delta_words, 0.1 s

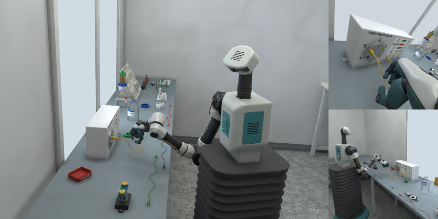R -128 775 1715, -29 96 2, -58 -19 79, 9, tips 18 30 106, 18 64 108, 7 43 74, -10 40 66, -21 39 59. Base. Camera 896, 2 32 95, 100 -5 0

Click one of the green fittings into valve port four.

R right 11 down 14 near 11 tipnear 3 ccw 14 tipright 2 open 1t500499500i500500500m500500500r500500500l500500500 B500500500
